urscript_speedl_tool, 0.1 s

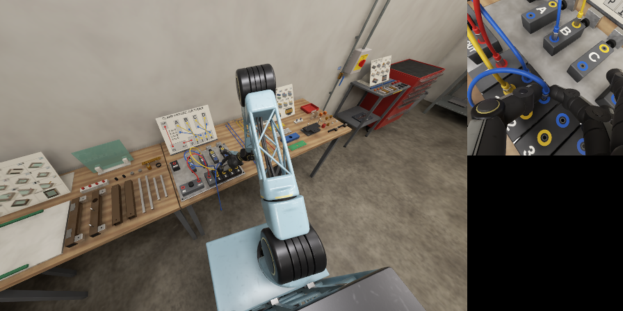R -82 879 684, -68 71 19, 25 -3 97, 6, tips 0 -15 175, 30 94 177, 0 14 177, -30 98 176. Base. Head -17 49. Camera 1835, 0 75 66, 100 0 0

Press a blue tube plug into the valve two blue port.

speedl(in_tool([-0.033, -0.005, 0.029, 0.00, 0.00, 0.00]), a=5)
rq_move(255)
set_thumb([0.000, 0.000, 0.000])
set_index([0.000, 0.000, 0.000])
set_middle([0.000, 0.000, 0.000])
set_ring([0.000, 0.000, 0.000])
set_base([0.000, 0.000, 0.00])
set_head([0.00, 0.00])
